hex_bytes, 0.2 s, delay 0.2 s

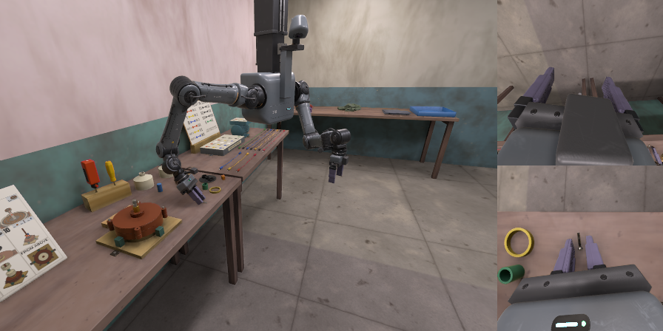R -242 556 945, 57 81 -10, -18 0 -98, 24. L 428 507 1057, 0 100 0, -64 0 -77, 94. Base. Camera 1374, -1 38 93, 100 3 0

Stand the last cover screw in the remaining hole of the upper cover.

800800800800800800FFF800800800800800800000800800800
